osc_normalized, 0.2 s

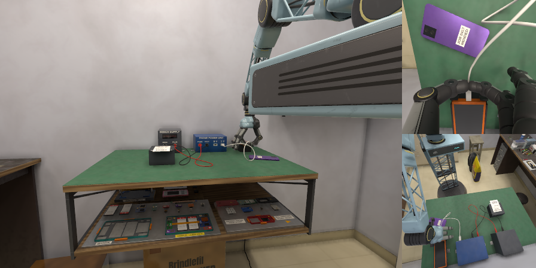R 799 -260 873, -5 -1 -100, 29 96 -2, 0, tips 0 -11 160, 30 93 177, 0 7 161, -30 93 177. Camera -81 423 1076, 92 -38 -12, -38 -92 1

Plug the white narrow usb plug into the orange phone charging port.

[0.000, 0.000, 0.000, 0.000, 0.000, 0.000, 1.00, 0.000, 0.000, 0.000, 0.000, 0.011, -0.001, 0.000, -0.007, 0.000, 0.000, 0.011, -0.006]
